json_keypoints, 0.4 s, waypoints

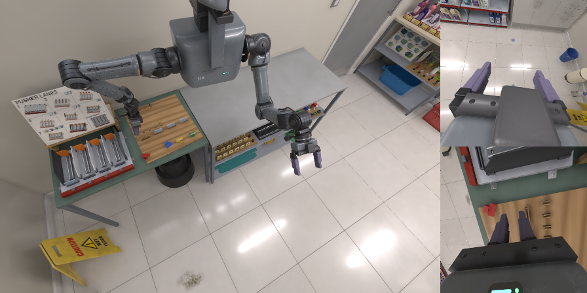R 12 -504 998, 17 -22 -96, -97 -19 -13, 24. L 675 220 1327, 78 0 -62, 0 -100 0, 94. Base. Camera 853 -270 2075, -46 20 -87, 33 94 4
{"right": {"points": [-8.5, -477.3, 1113.5, 33.4, -499.8, 1001.2, -9.2, -508.2, 995.5]}, "left": {"points": [580.7, 219.7, 1401.4, 674.5, 162.6, 1326.7, 674.7, 276.6, 1326.7]}, "base": [0.0, 0.0, 0.000]}

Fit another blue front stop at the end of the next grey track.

{"right": {"points": [-44.2, -356.5, 1056.6, -16.0, -380.6, 940.4, -58.8, -389.8, 940.2]}, "left": {"points": [580.6, 219.8, 1401.5, 674.5, 162.7, 1326.8, 674.7, 276.7, 1326.9]}}
